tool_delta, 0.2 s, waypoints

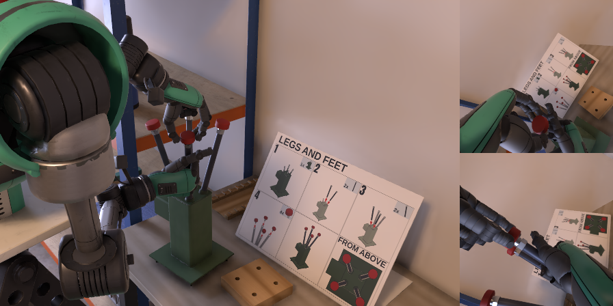R -69 577 1062, 35 -23 91, 94 9 -33, 0, tips 64 98 78, 22 44 57, 5 45 53, -12 44 53, -28 41 60. L -82 505 996, -3 98 19, -91 5 -40, 29, tips 15 -25 124, 24 -69 126, 6 -69 125, -10 -40 66, -22 -39 59. Base. Camera 897, 1 48 88, 100 -1 0

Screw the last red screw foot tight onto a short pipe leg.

R498498499499497500500t501498502i500502499m500502499r500502498l500500499 L500500499501499476494t500494499i499502499m500503499r500500499l501500500 B500500500
